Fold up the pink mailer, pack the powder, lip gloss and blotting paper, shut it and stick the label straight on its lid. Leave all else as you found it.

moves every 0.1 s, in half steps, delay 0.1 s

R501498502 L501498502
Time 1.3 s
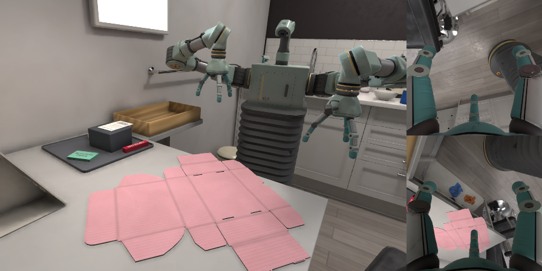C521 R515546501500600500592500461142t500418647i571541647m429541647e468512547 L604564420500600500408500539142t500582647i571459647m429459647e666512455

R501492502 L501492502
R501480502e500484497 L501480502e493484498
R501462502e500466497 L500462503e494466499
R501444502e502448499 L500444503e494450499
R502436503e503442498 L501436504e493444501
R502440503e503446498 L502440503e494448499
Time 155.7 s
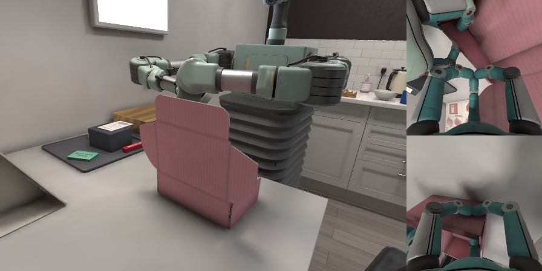C521 R491590417490594469592521534006t500489629i507501627m487508632e445523481 L482575403477596515571527434003t500509632i508495633m492495632e565516380

Rt500504498i494505499m512489489 L510520500
Rt500503499i495506500m511490490 L506522501
Rt500502499i496506500m510490490 L503522500
Ri496507501m510490491 L503522500
Rt500501500i498508502m508492492 L502528499
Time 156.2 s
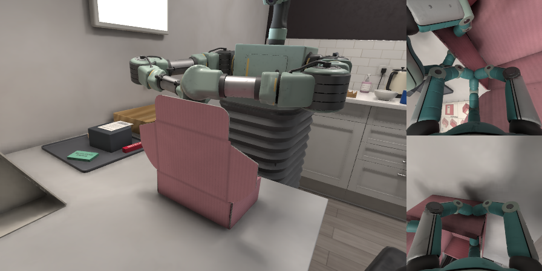C521 R491590418490594469592521534007t500489630i507501627m486508632e445523481 L483579402475596513573527437003t500509632i508495631m492495632e566518379

Rm509491492 L502536499
Ri497507501 L502542499m499500502
Rt499500500i498507501m508493493 L503546500i502500505m498501503
Ri499507502 L504550502i503499507m498501505
Ri499506501m510492491 L504548502i504498508m497500506
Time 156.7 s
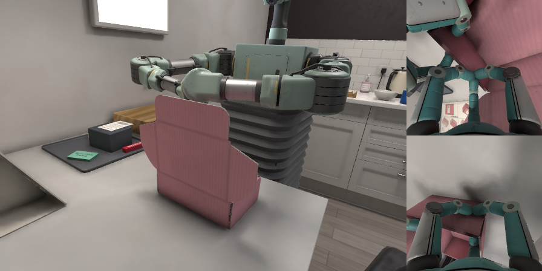C521 R492591418490594469592521534008t500488630i508502628m486508633e445523481 L483580402474596513573528437001t500509632i506496628m493495629e567520379

Ri497505500m511492490 Li504498509
Rt500501499i496504499 Li505498509m497500507
Rm510493491 Li506497510m496500508
Li506497511
Rt500501500i498502500m508495494 Li507497512m495500509
Ri499501500m503498498 Li508496512
Rt500499500i501500500m499500500 Li508496512m495500509
Rt500498500i502501500m498501500 Li509495512m494500509
Rt500497500i503502500m498501499 L503550500i510495513m494500510
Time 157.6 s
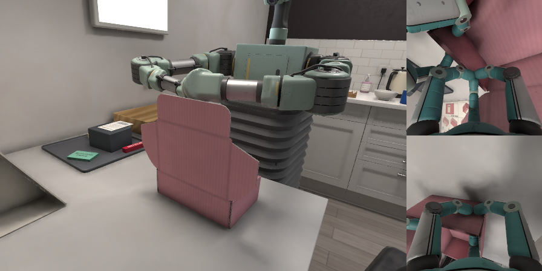C521 R492591418490594469592521534010t500488630i509503629m485507633e445523481 L483580402473596513572529437001t500510632i506496629m493495630e567520379

Lm493500510
Rm499501500 Li511494513m492500510
Li511494513
Rt500497500i503502501m497502500 Lm491500510
Rt500496501i504504502m498502500 Li512493513m490500510
Rt500496502i505505503
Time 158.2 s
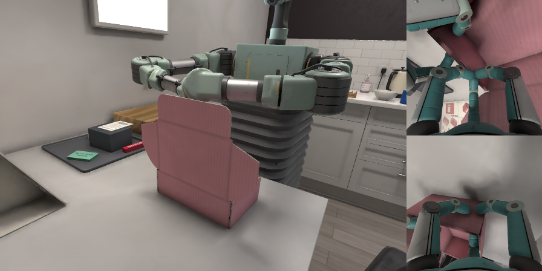C521 R492590418490594468592521534017t500484630i513505629m482509632e445523481 L483580402473595513572529437001t500510633i506496631m494495632e567520379

Rt500497502 Li513493513m489500510
Rm500501500 Lm488500510
Ri501502501
Ri501501501m500501500 Li514492513m487500510
hold
Rm500501500 Li515492513m486500510
Li516492513m485500510
Li516491513m484500510
Li517491513
Lm483500510
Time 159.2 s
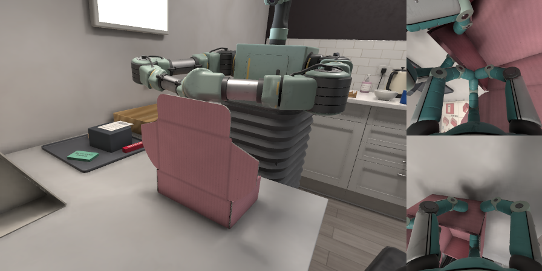C521 R492590418490594469592521534026t500479633i518510633m481511633e445523481 L483580402473595513572529437001t500510633i506496631m493495632e567520379

R494504499 Li518491514m483501511
R493504501
Rm499501500 Li519491514m482501511
hold
R497502500m500501500 Li520491514m481501511
hold
